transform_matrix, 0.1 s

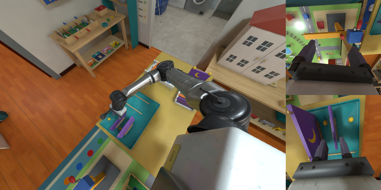R 419 -91 158, 1 34 -94, 100 -2 1, 35. L 349 383 329, 8 -5 -100, -28 -96 2, 94. Base. Head -57 64. Camera 194 -51 796, 24 -36 -90, -84 -55 0
right matrix: 0.021 1.000 0.013 0.419 0.942 -0.024 0.336 -0.091 0.336 0.005 -0.942 0.158; gripper: 0.035
left matrix: 0.956 -0.281 0.084 0.349 -0.278 -0.959 -0.049 0.383 0.095 0.023 -0.995 0.329; gripper: 0.094
base: 0.000 0.000 0.000
head: -0.993 1.125

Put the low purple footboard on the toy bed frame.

right matrix: 0.021 1.000 0.013 0.420 0.942 -0.024 0.336 -0.089 0.336 0.005 -0.942 0.155
head: -0.991 1.125
